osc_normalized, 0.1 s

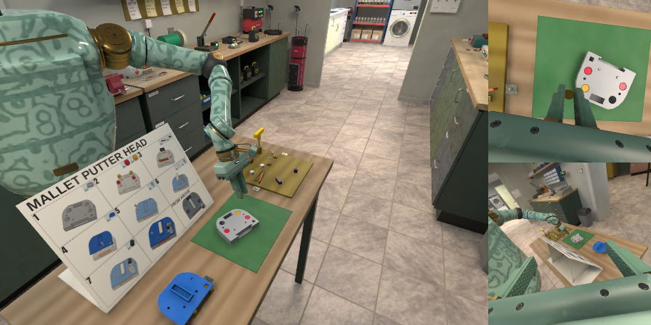R 347 -283 432, 23 94 -26, 95 -28 -14, 110. L 429 400 71, 35 8 -93, 21 -98 0, 15. Base. Camera 939 -11 622, -64 53 -56, 65 76 -1

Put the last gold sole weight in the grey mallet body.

[0.000, 0.000, 0.000, 0.000, 0.000, 0.000, -1.00, 0.029, -0.135, -0.011, 0.003, 0.000, -0.022, 0.78, 0.000, 0.000, 0.000]
